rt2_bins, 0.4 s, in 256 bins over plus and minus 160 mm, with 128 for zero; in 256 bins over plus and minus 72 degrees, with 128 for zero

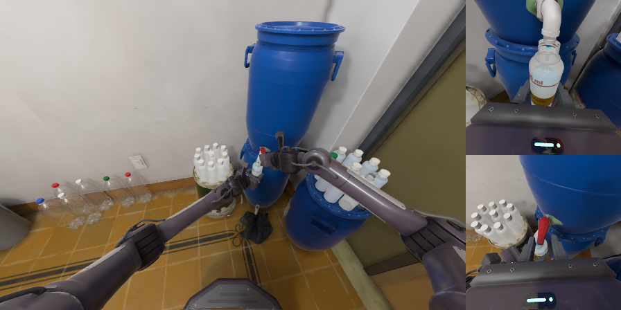R 639 -147 653, 75 18 -64, 23 -97 0, 32. L 660 -123 512, 71 -58 -40, -63 -77 0, 49. Base. Camera 139 -1 1149, 72 0 -70, 0 -100 0

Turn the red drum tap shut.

0 131 112 128 128 128 143 180 128 128 128 128 128 128 147 128 128 128
